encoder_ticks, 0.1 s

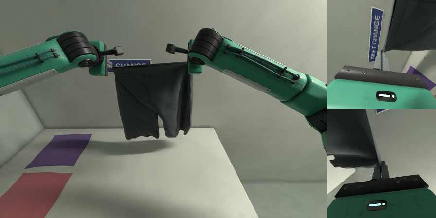R joints 100 30 -72 99 42 -83 -26, 735 -111 1381, 91 1 -41, 41 -1 91, 3. L joints 110 47 -86 104 51 -70 -28, 732 234 1375, 91 0 -41, -41 1 -91, 2. Torso joints 703. Base. Head 0 31. Camera 146 1 1516, 85 0 -53, 0 -100 0
3190,2393,1224,3176,2526,1101,1756,3,3299,2584,1073,3227,2631,1252,1731,2,703,0,0,2048,2048,2406

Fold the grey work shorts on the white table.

3190,2360,1206,3104,2512,1145,1743,0,3283,2570,1069,3162,2622,1292,1699,0,703,0,0,2048,2048,2406
